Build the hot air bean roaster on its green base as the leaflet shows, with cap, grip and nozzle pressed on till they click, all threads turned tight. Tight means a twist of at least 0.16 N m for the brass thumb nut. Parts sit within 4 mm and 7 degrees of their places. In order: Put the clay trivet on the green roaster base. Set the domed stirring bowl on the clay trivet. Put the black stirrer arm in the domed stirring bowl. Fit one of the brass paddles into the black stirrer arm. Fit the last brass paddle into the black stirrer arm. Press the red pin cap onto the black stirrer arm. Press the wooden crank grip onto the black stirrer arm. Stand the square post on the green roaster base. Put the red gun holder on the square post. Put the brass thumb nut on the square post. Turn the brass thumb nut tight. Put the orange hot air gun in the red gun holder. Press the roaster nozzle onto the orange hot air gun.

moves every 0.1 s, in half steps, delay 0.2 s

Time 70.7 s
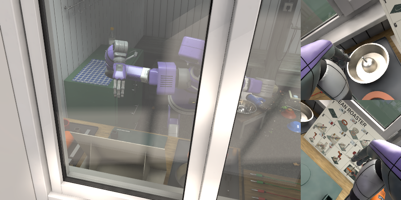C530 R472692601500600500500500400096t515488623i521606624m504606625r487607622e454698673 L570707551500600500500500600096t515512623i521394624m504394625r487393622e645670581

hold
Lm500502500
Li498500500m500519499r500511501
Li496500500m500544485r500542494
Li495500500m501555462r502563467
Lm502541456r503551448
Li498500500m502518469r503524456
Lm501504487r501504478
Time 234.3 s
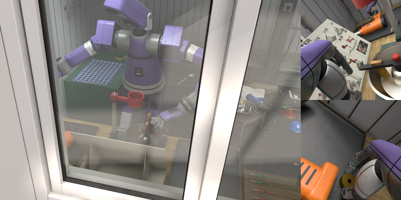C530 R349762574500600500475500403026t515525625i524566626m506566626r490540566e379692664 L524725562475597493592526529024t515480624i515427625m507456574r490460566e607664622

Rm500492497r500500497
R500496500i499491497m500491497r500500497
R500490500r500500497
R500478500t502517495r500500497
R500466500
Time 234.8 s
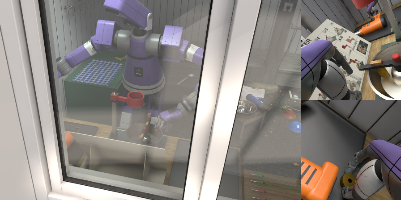C530 R349762574500600500475500403023t515528624i524565625m506566625r490540562e379692664 L524725562475597493592526529024t515480624i515427625m507456574r490460566e607664622

R500456500r500501497
R500454500
R500462500
R500476500r500501498
R500488500
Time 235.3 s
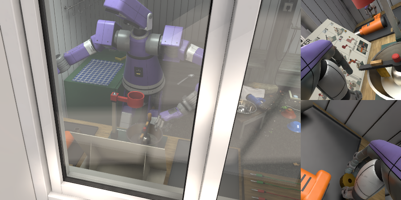C530 R349752574500600500475500403023t515527624i524565625m507566625r490541558e376688667 L524725562475597493592526529024t515480624i515427625m507456574r490460566e607664622

R500494500
hold
hold
R507490500 L500490500
R515476503500496500500 L500476500
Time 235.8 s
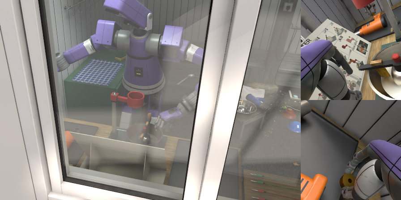C530 R349749574500600500475500403023t515527624i524565625m507566625r490542556e375687667 L524725562475597493592526529024t515480624i515427625m507456574r490460566e607664622

R529454507500492500500 L503456499
R541438507500488500500 L503440499
R552426508500486500500 L503432499
R557420508501484498500 L503434499
R558420509501484498500 L503450499
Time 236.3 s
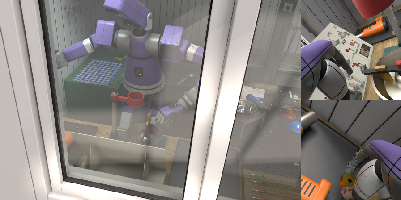C530 R356739575499600500481500402023t515527624i524565625m507566625r490542556e372681673 L525714562475597492592526529024t515480624i515427625m507456574r490460566e608661624

R560420510500484500500t503518495i498491498m499491497r500501500 L501468498
R563422510500484500500 L500486500
R561424509501484498500e491468503
R558428509503486499500
R556436510503486499500
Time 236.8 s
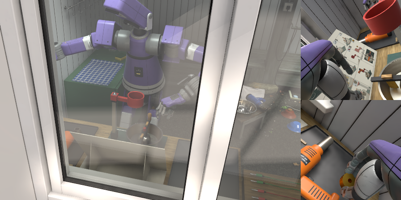C530 R370720578499600500494500400023t516527624i524565625m506566625r490543556e369673676 L525705562476597493592526529024t515480624i515427625m507456574r490460566e609659624

R543454507501490498500
R528470504500494500500
R512486500
hold
R500500500
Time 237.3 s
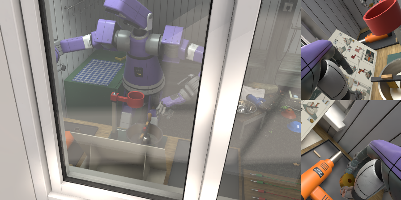C530 R383706580498600501504501400023t517527624i524565626m506565625r490543556e368669676 L525705562475597493592526529024t515480624i515427625m507456574r490460566e609659624

hold
hold
Rt500518495m500492497
R500508500501500498500 L500506500
R500524500e499522497 L500522500e501524498
R500542500503500499500e498542496 L500542500503500499500e502546497
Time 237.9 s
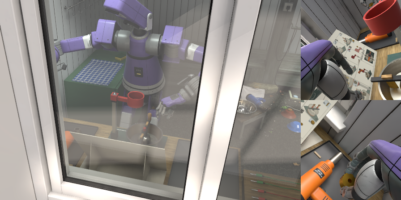C530 R383705580499600501504501400023t516527624i524565626m506566625r490543556e368669676 L525705562475597493592526529024t515480624i515427625m507456574r490460566e609659624

R502554501e496550495 L501554503e502556497
R500548500e496546500 L500548500e503552499
R500546500e496544500 L500548500e503550499
R500536500e496538500 L500538500e503542499
R500534500e494536501 L500534500e503538499
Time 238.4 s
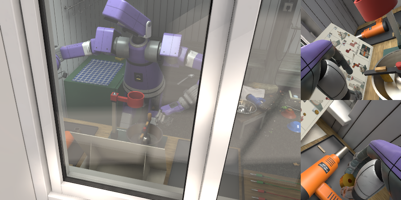C530 R383719580499600502504502400023t516527624i524565626m506566625r490543556e367681675 L525718562476597494592525530024t515480624i515427625m507456574r490460566e609672624

R500536500e496538502 L500536500e503540499
R500534500498500499500e497538501 L500536500497500501500e502540501
R498526499497500501500e496532502 L501528498e503536502
R500520500e496534500 L500522500e502534501
R501504498e498520499 L500506500e502520501
